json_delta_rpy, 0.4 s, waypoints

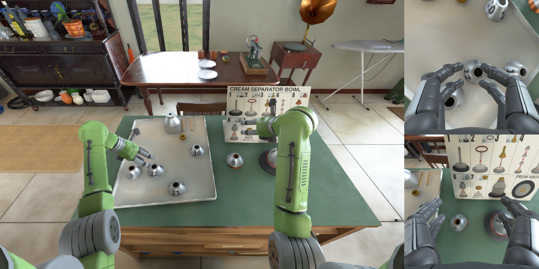R 597 -230 235, 71 3 -71, 4 -100 0, 109, tips 19 -63 147, 18 62 147, -18 63 147, -18 -63 147. L 554 246 87, 24 -42 -88, -64 -74 18, 30, tips 18 23 146, 18 -23 147, -18 -23 146, -18 23 146. Base. Camera 114 0 693, 70 0 -72, 0 -100 0

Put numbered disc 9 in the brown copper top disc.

{"right": {"position": {"x": 2.7, "y": 64.8, "z": -54.8}, "rotation": {"roll": 0.2, "pitch": 0.0, "yaw": 0.2}, "thumb": {"thumb_x": 0.0, "thumb_y": 0.3, "thumb_z": 0.0}, "index": {"index_x": 0.0, "index_y": 0.3, "index_z": -0.1}, "middle": {"middle_x": 0.0, "middle_y": 0.1, "middle_z": -0.1}, "ring": {"ring_x": 0.0, "ring_y": 0.7, "ring_z": 0.3}}, "left": {"position": {"x": -8.0, "y": 80.0, "z": -17.9}, "rotation": {"roll": -2.5, "pitch": 0.0, "yaw": -0.2}, "thumb": {"thumb_x": 0.0, "thumb_y": -0.1, "thumb_z": 0.0}, "index": {"index_x": 0.0, "index_y": 0.1, "index_z": 0.0}, "middle": {"middle_x": 0.0, "middle_y": 0.5, "middle_z": -0.3}, "ring": {"ring_x": 0.0, "ring_y": 0.5, "ring_z": 0.1}}}
